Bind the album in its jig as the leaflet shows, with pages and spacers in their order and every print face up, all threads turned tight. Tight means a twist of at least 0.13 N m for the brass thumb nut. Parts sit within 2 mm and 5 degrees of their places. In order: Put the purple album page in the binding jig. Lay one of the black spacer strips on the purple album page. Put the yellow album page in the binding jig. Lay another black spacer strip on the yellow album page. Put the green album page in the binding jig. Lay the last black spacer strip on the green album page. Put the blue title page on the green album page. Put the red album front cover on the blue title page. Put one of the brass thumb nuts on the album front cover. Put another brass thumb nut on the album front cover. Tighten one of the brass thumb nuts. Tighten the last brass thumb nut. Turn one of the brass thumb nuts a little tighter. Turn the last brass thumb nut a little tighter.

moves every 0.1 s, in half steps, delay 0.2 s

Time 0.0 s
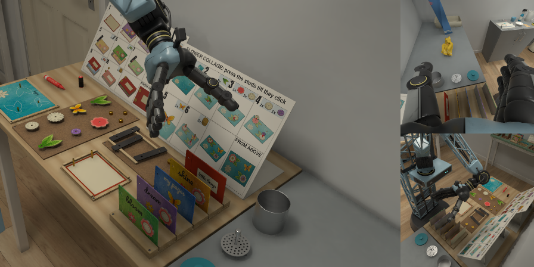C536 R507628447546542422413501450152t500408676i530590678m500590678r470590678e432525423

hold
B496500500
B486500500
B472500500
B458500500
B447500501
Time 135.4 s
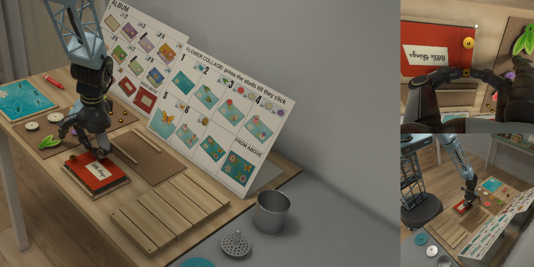C536 R439702499495600508443491582014t500479657i530603672m500516660r470604672e426534434

R498500499498616499500
R497498501498594499500
R496500501499552497500
hold
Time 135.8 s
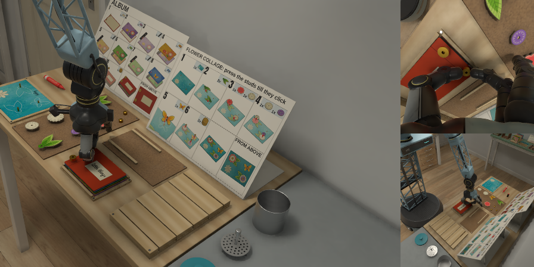C536 R439701499500600509510491599014t500479657i530603672m500516660r470604672e417531442

hold
hold
Ri500499501m500497499r500499500
Rt500501500i500499500m500499500
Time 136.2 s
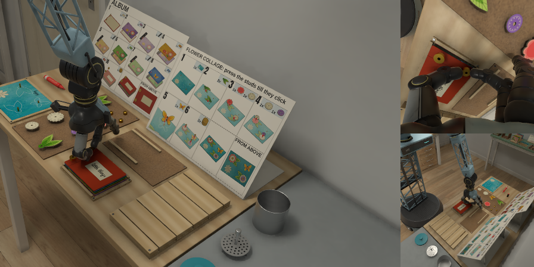C536 R439701499503600509524491597014t500479657i530603672m500516660r470602672e411530446

Rt500499500i500500499m500501500r500501500
Ri500501500r500501500
Rt500499500m500501500
Rt500499500m500501500
Rt500497500i500499500m500503500
Rt500494500i500505497m500507500r500506496
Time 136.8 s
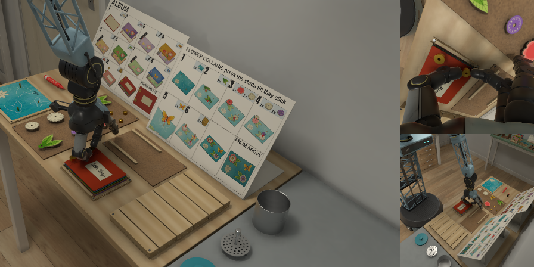C536 R439701499503600509523491597016t500477658i530604672m500517660r470604672e411530446

Ri500513491r500513491
Rt500498500i500515490r500515490
Rt500501500i500514490r500514490
Ri500510493r500509493
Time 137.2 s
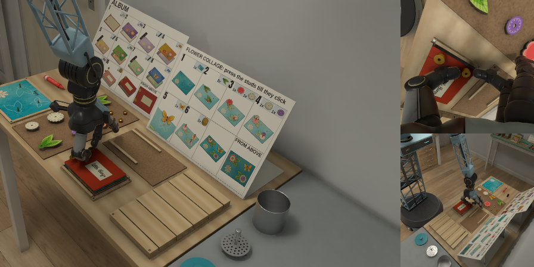C536 R439702499503600509523491597027t500473657i530614665m500523660r470614665e411530446

R500498500i500506495r500505495
R500494500
R500488500i500502498r500502498
R501474498r500505496
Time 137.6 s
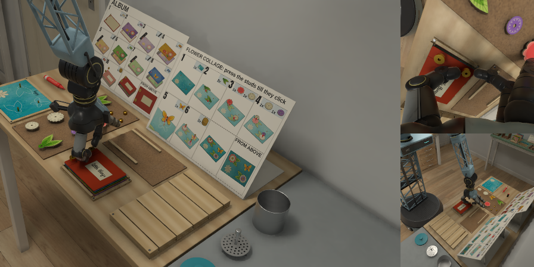C536 R439701499503600509523491597026t500474657i530623659m500524660r470621660e411529446

R500458500r500505496
R500452500i500503497r500504496
R500456500r500501499
R501466498r500501499
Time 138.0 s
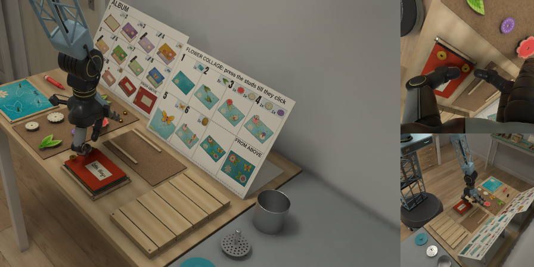C536 R439694499503600509523491597026t500474657i530623659m500524660r470624658e410524444

R500478500r500503497
R500488500r500503497
hold
hold
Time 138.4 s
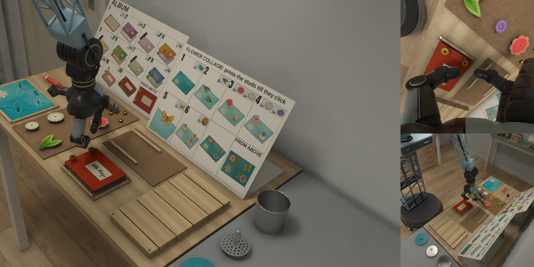C536 R439689499503600509523491597026t500474657i530622659m500524660r470623659e409520442

hold
Rt500498503m500502502
Rt500486513m500514511
Rt500465521m500538520
Rt500448518m500557516
Rt500446507m500551506
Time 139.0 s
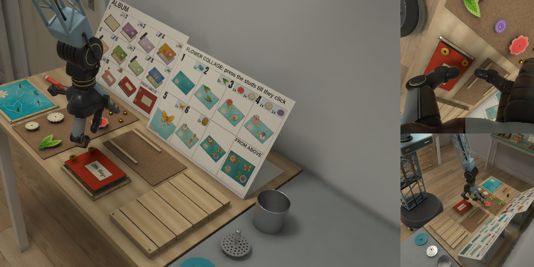C536 R439689499503600509523491597040t500468665i530622659m500531667r470622659e409520442

Rt500466500m500532498
Rt500480496
hold
hold
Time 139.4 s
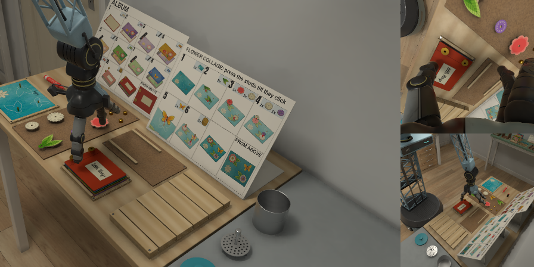C536 R439689499503600509523491597152t500413678i530622659m500588679r470622659e409520442

R501500498499490502500t500501499i500502498m500497500r500502498
R501500498499476502500t500506500m500493500
R503500499497462501500t500509500m500490500
R499500502498452499500t500510499i500503497m500490499r500503497
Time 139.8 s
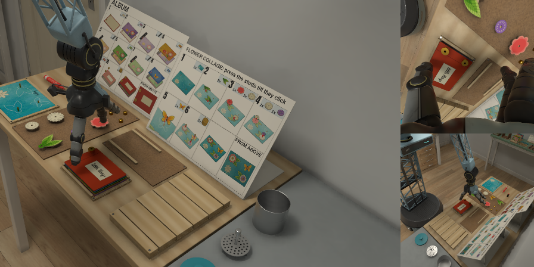C536 R439689499502600508519491598152t500410676i530622660m500588678r470622660e411520440

R500500500498448499500t500509499m500490499
R500500500498448499500t500508499m500490499
R501498498497448501500t500507500m500489500
R500498500497448501500t500507500m500489500
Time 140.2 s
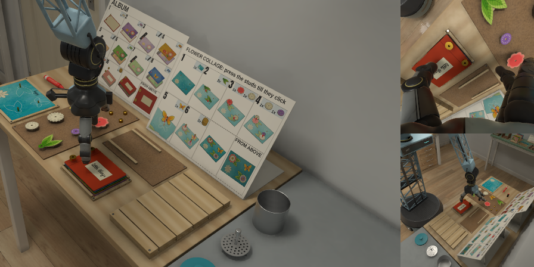C536 R439689499500600507490493599133t500420676i530621660m500576678r470621660e414521438

R501500498498448499500t500507500m500489501
R500500500498448499500t500507499m500489500
R500500500498450499500t500508499m500488500
R500500500498450499500t500508500m500488500
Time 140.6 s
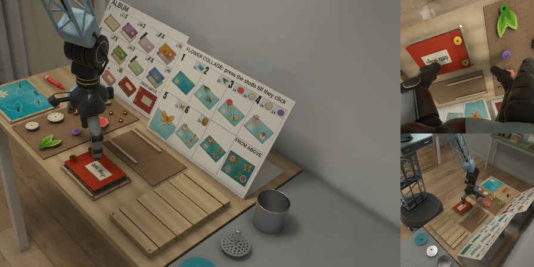C536 R439689499498600505450495586110t500429676i530621661m500562678r470621661e421524434

R500500500499448497500t500509500m500488500
R500500500499448497500t500509500m500488500
R498500499499448497500t500510500m500488500
R501500498499450497500t500510500m500488500
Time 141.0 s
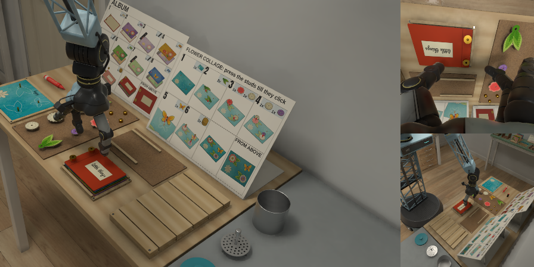C536 R439689499497600503425496566090t500436676i530621661m500550678r470621661e424525432

R500500500499448497500t500509500m500488500
R500500500499448497500t500509500m500488500
R498500499500448500500t500510500m500488500
R501498498500450500500t500512500m500495500
